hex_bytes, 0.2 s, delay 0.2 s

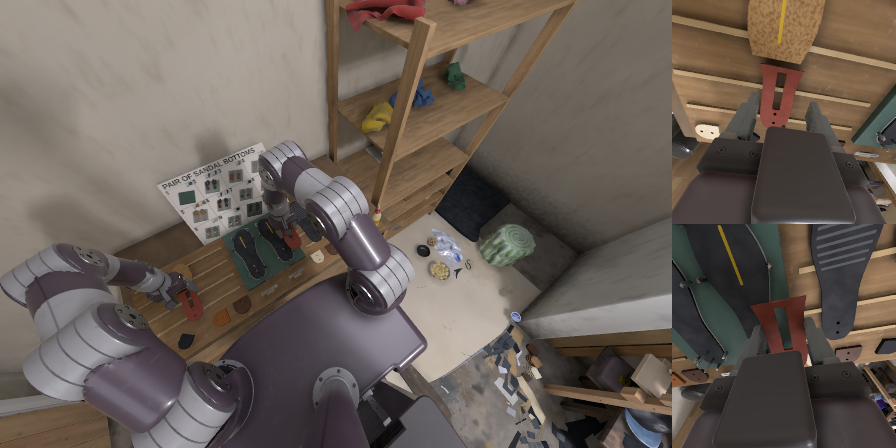R -195 816 449, 0 100 0, 83 0 56, 56. L -544 831 194, 0 100 1, 82 0 57, 68. Base. Camera 908, 1 86 51, 100 -1 0

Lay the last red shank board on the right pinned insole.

80080080080080080081780480080380080080046A800800800
